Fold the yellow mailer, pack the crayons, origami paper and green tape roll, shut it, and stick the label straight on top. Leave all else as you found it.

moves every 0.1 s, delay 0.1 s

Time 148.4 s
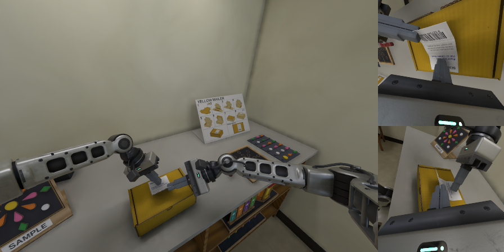C528 R483601323409539490469447579013e598569299 L472609335547588504412547492000e406548274

L501506500
R501500501
R507498501
R514495500 L502504499
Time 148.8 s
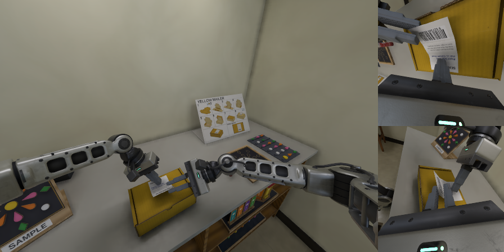C528 R483601323409539490469447579014e599568298 L472609335547588504412547492000e406548274

R523492500 L505496494
R531489501500500499516 L509489487
R539485507500505495500 L511492482
R545483516499510490500 L509501483
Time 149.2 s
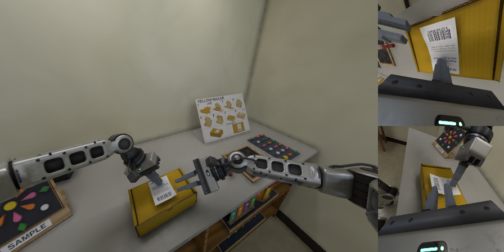C528 R494596323409540491469447579030e608561292 L474607332547588504412547491000e404546273

R547482523498513487500 L506510489
R546483525498514487500 L503513495
R545484526498513487500 L501510498
R541485526498512488500 L501504497e500499500
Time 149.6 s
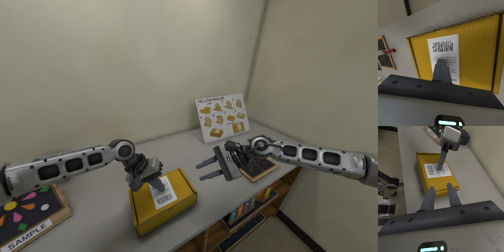C528 R514589332418556506475454585030e617547284 L476610328547588505412547492000e403548272

R526491518499508492500 L505494491e497490499
R509497507 L509485484e495486498
L512490480e495492497
L512504480
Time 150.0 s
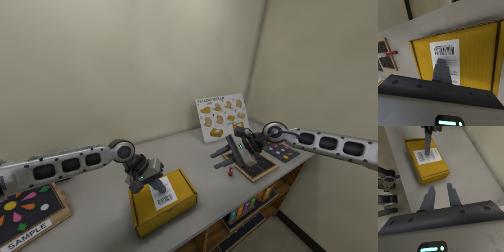C528 R523586338424564513479458588030e618544282 L479606323547588505412547492000e402544272

L507514487
L502514496
R500500500 L500509500
hold
